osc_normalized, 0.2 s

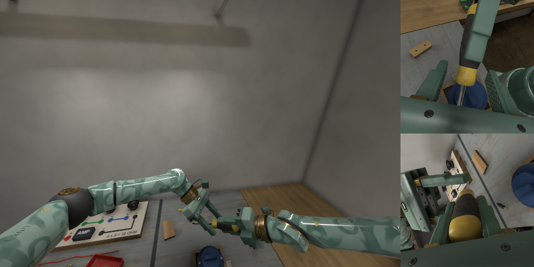R 472 2 224, 26 83 -50, -9 -49 -87, 29. L 480 32 212, -19 -74 -64, -97 25 0, 54. Base. Camera 135 18 687, 92 18 -35, 20 -98 0

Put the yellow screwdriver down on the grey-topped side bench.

[0.000, 0.000, 0.000, 0.000, 0.000, 0.000, 1.00, 0.001, 0.003, 0.000, 0.000, 0.000, 0.000, 0.74, 0.000, 0.000, 0.000]
